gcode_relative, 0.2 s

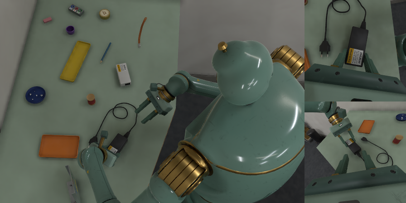R 373 54 162, 23 79 -57, 96 -28 0, 42. L 385 216 49, 11 -53 -84, -98 -20 -1, 50. Base. Camera -127 556 1551, 32 -36 -87, -72 -69 2

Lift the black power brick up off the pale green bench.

T1 G91 G1 X1.5 Y15.7 Z-12.8
T2 G91 G1 X8.4 Y-1.2 Z16.6 A-0.1 B0.0 C-5.7 S39.5
